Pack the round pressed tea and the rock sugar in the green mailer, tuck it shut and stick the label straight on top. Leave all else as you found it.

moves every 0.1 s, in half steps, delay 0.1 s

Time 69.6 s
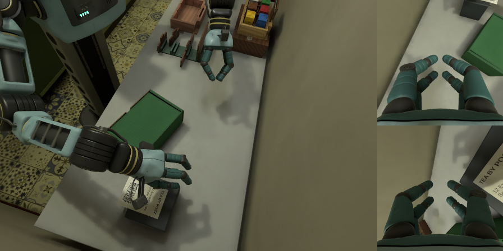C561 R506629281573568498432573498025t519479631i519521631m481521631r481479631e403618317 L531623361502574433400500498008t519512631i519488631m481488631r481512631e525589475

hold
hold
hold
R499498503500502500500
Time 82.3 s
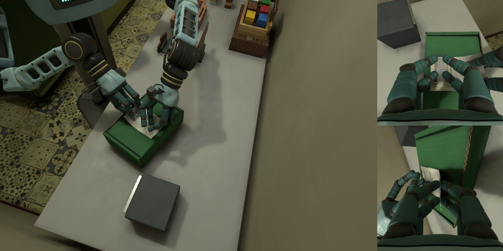C561 R468639336559569459443572540000t519493631i519506631m481507630r481493631e366632352 L483638324461574445419501558008t519512631i519488631m481489631r481512631e500598431

Lm500499501
hold
Lm500498501
hold
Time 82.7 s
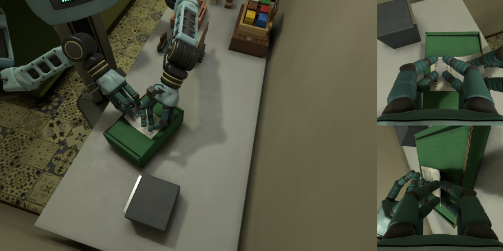C561 R468639336559569459443572540000t519493631i519506631m481507630r481493631e366632352 L483638324461574445419501558008t519512631i519488631m481489631r481512631e500598431

hold
R502498499500498500500t500502499i500497499m500498499r500502499 L499512504
R502498499500496500500t500501500i500499500m500499500r500501500 L499514504
R502496499500490500500t500498500i500502500m500502500r500498500 L499516504
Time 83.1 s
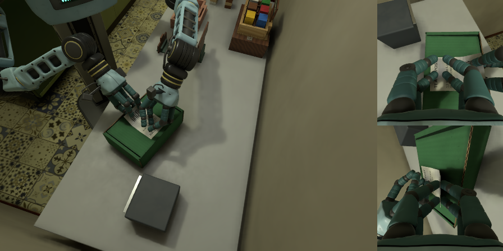C561 R468639336560569459443572539000t519493631i519506631m481507631r481493631e366632352 L483638324461574445419501558008t519512631i519488631m481488631r481512631e500598431

R500494500500488500500t500496500i500504500m500504500r500496500 L501518504m500498501
R501494502500484500500t500493500i500508500m500507500r500493500
R501492502500480500500i500509500
R500496500500476500500i500508499 Lm500498502
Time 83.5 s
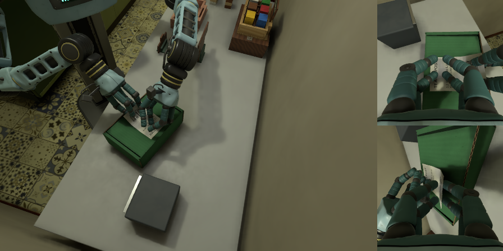C561 R468638337563569464440572535010t519487631i519513631m481513631r481487631e364631351 L483638324462574445419501559008t519512631i519488631m481488630r481512631e500598430

R498496501500470500500i500506499
R496498499501462502500
R494498502501456502500i500502500
R492498503500456500500i500500501 Lm500497502
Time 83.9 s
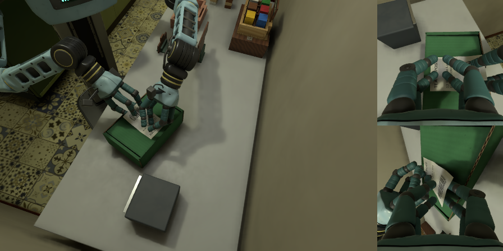C561 R468637337568570477434572523016t519486631i519518630m481514631r481485631e360629349 L483638324462574445419501559008t519512631i519488631m481489630r481512631e500598430

R492498503499460498500 Lr500500501
R492498503499470498500i500498500
R491498505500478500500i500497500
R490498508
